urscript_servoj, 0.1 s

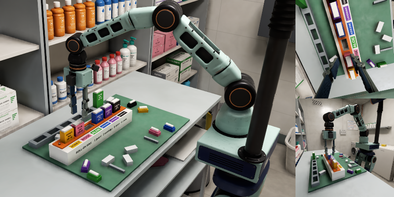R joints -20 44 -2 74 1 62 109, 598 192 167, 0 -1 -100, -100 1 0, 43. Torso joints 435. Base. Camera -249 1133 847, 44 -78 -44, -85 -52 6
servoj([-0.3472, 0.7733, -0.0302, 1.2926, 0.0160, 1.0774, 1.8947])
rq_move(175)
set_torso([0.435])
set_base([0.000, 0.000, 0.0000])

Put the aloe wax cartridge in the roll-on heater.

servoj([-0.2704, 0.7904, -0.0363, 1.2531, 0.0217, 1.1021, 1.8124])
